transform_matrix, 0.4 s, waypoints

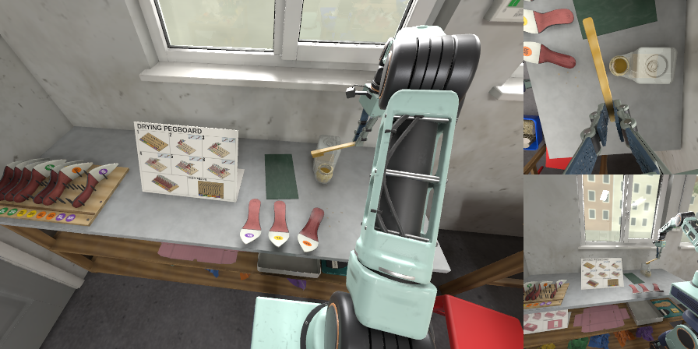R 628 -142 270, -1 1 -100, 99 16 -1, 12. Base. Head 6 49. Camera -2 143 762, 66 7 -75, 10 -99 0
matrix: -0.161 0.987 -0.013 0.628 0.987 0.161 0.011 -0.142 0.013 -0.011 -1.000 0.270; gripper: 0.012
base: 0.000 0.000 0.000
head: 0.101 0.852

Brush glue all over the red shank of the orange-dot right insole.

matrix: -0.158 0.987 0.018 0.637 0.966 0.158 -0.202 -0.135 -0.202 -0.015 -0.979 0.270; gripper: 0.009
head: 0.098 0.850
